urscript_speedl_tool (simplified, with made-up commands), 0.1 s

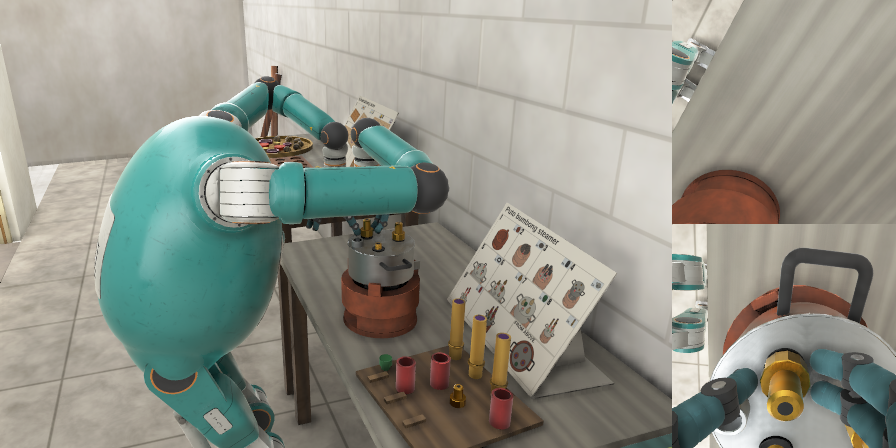R 65 534 1320, 0 100 0, 90 0 44, 34, tips 0 -26 145, 12 25 146, -12 25 146. L -11 579 1503, 0 100 2, 67 -1 74, 126, tips 0 95 132, 12 -93 134, -12 -93 134. Base. Camera 769, -1 37 93, 100 2 0

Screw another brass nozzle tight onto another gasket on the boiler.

right: speedl(in_tool([0.000, 0.000, 0.000, -0.01, -0.02, -2.19]), a=5)
right: rq_move(184)
right: set_thumb([0.000, 0.000, 0.000])
right: set_index([0.000, 0.000, 0.000])
right: set_middle([0.000, 0.000, 0.000])
left: speedl(in_tool([0.000, 0.000, 0.000, 0.00, 0.00, 0.00]), a=5)
left: rq_move(0)
left: set_thumb([0.000, 0.000, 0.000])
left: set_index([0.000, 0.000, 0.000])
left: set_middle([0.000, 0.000, 0.000])
set_base([0.000, 0.000, 0.00])
